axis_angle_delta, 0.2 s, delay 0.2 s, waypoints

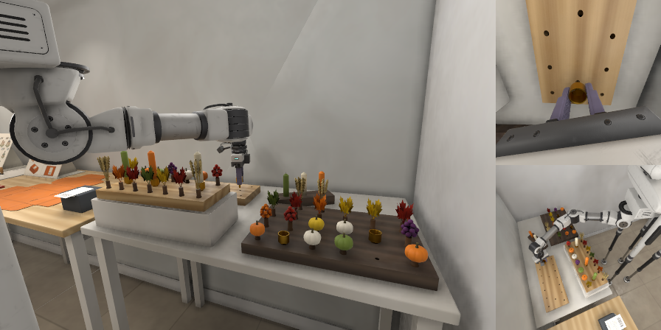R 866 142 76, -1 0 -100, 85 52 -1, 28. Base. Camera 117 -538 382, 74 63 -23, 64 -77 -5

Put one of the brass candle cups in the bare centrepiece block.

position: 0.0 -0.3 -1.1; rotation: 0.49 -0.83 0.25 0.7; gripper: 2.3
base: 0.0 0.1 0.0
